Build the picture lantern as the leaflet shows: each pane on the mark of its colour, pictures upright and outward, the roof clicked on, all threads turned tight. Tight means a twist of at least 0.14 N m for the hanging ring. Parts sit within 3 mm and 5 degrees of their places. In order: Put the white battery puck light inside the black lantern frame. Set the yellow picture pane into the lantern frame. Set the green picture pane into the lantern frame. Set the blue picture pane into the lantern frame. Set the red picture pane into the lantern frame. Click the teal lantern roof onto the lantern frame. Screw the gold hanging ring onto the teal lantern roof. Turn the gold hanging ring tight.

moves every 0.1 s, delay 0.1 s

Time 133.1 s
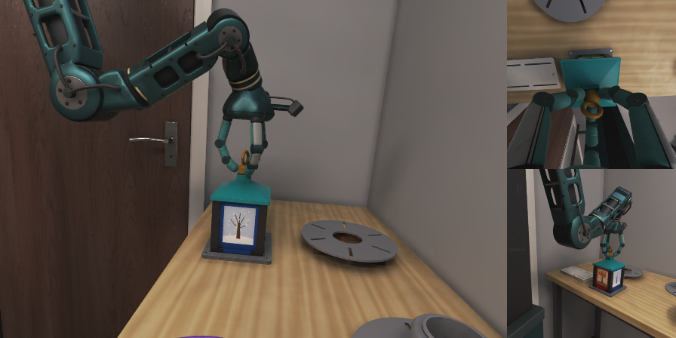C511 R497528390500600500454500411024t500480651i518510651m483510651e430498378

R500500500501508500500t500513495i482490490m517490491
R500500500500535500500m517490491
R499500500500551500500t500511495
R499500500500553500500t500506498i491495496m508495496
R500500501500548500500t500500499i499500500m499500500
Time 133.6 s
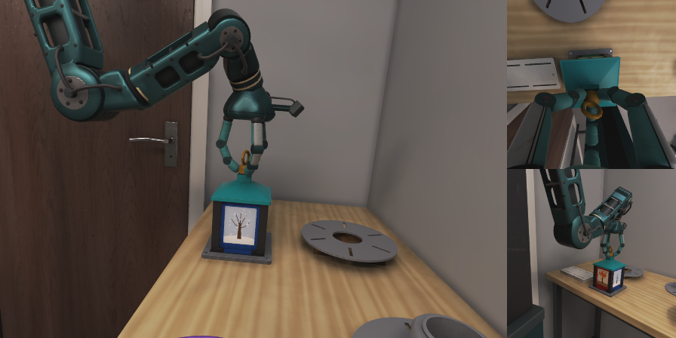C511 R497528390500600500424500435020t500482651i516509651m485509651e424499380

Rt500499500i501500500
R500500500500492500500i501500500m499501500
R500500500500465500500
R500500500500449500500
R501500500500446500500t500502499i494497498m505497498
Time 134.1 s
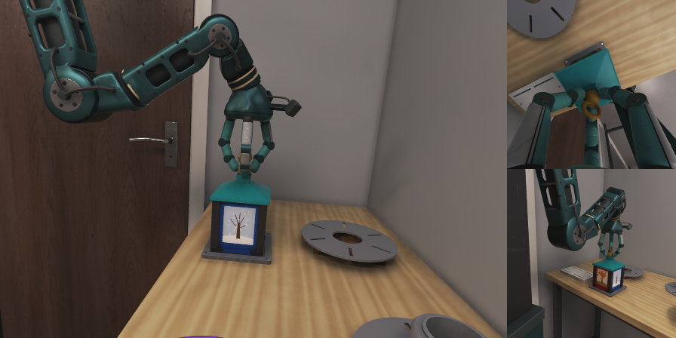C511 R497528390499600500424500435024t500480651i518510652m482510651e426499379

R501500500501452499500t500508496i487492493m512493494
R501500500t500513494i481489489m518489490
R500499500500508500500i483490490
R500499500500536501500
R499499500500551500500
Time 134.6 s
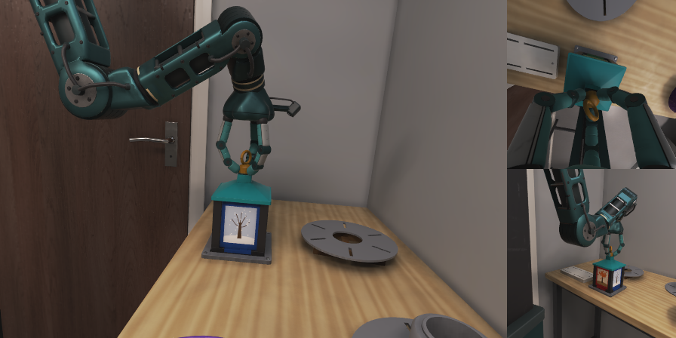C511 R497528390500600500454500411020t500481650i516509651m485509650e428498379

R499499500500553500500t500506498i491495496m508495496
R500499500500548499500t500499500i499500500m500500501
R501499500500525499500i501500500m499500500
R500500500500492500500t500499500
R500500500500465500500
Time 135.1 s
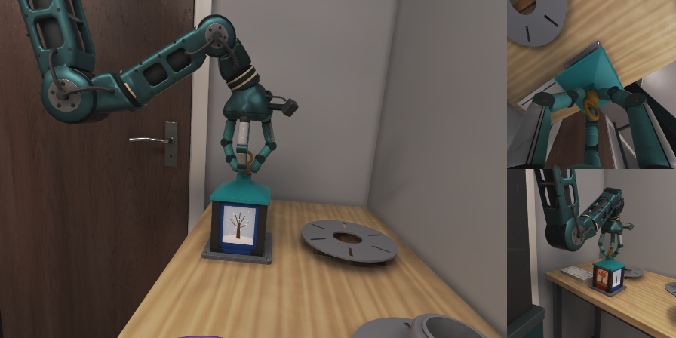C511 R497527390500600501408500460024t500480651i517510652m483510651e422500380

R500500500500449500500
R501500500500447500500t500502499i495497498m505497498
R501500500500452500500t500508497i487493494m512493494
R501500500500475500500t500513494i482489490m518490490
R500500500500508500500
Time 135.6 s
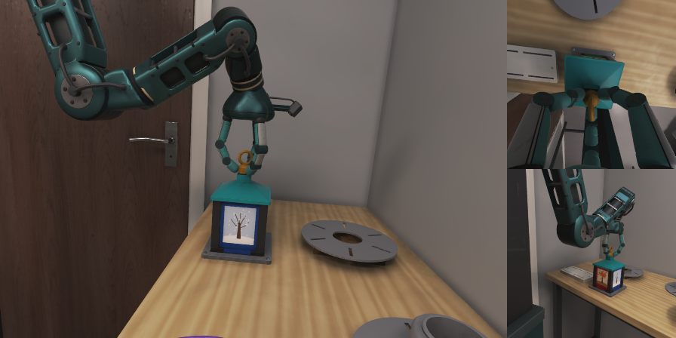C511 R497528390500600500467500406021t500480650i516509651m484509650e431497378

R499500501500535500500
R499499500500551500500t500511495
R500499500500553500500t500506498i491495496m508495496
R501499500500548500500t500501500i499500500m500500501
R501499501500525499500t500499500i501500500m499500500
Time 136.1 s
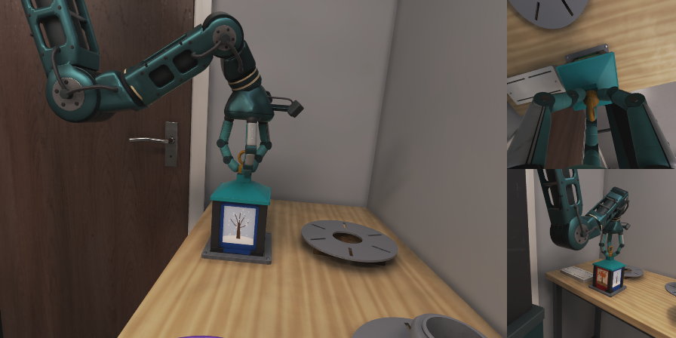C511 R497528390499600500419499442020t500481650i516509651m485509650e424499380

R500500501500492499500
R500501500500465500500
R500500499500449500500
R501500500500446500500t500502500i495497498m504497499
R501500500501452500500t500508497i487493494m512493494
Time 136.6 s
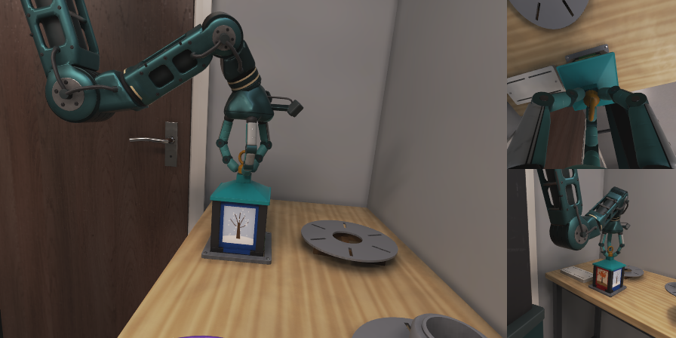C511 R497528390500600500432500427024t500479651i518510651m483510651e425499379

R501500500501466500500t500513494i482489490m518490490
R500500500500484500500
hold
hold
hold
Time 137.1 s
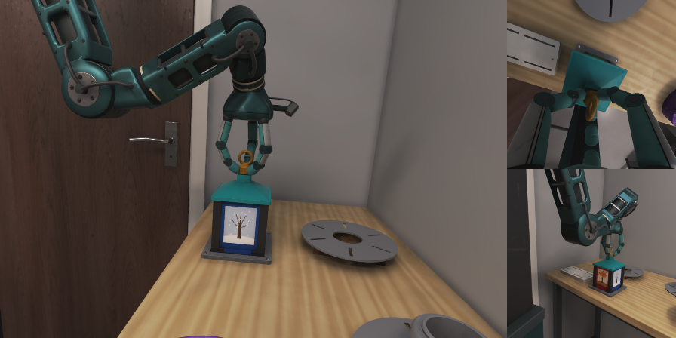C511 R497528390500600500475500403020t500481650i516509651m485509650e432497378

hold
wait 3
R500500501500516500500
R500500501500533500500
R499500501500547500500
R499500500500554500500t500509497i488493494m512492494
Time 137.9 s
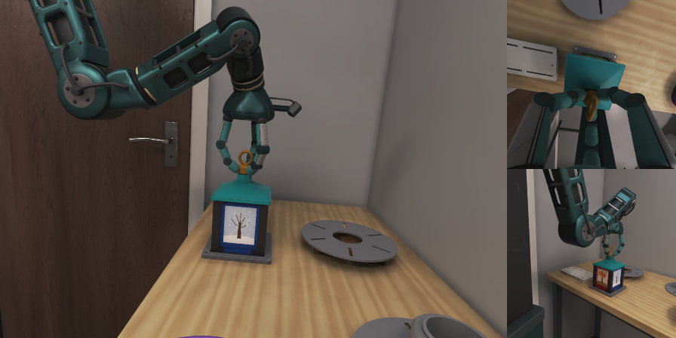C511 R497528390500600500454500411020t500481650i516509651m485509650e429498378

R500500500500551500500t500503499i496497498m504497498
R500500500500539500500t500499500i501500500m499500500
R500500500500509500500
R500501500500478500500
R500501500500455500500
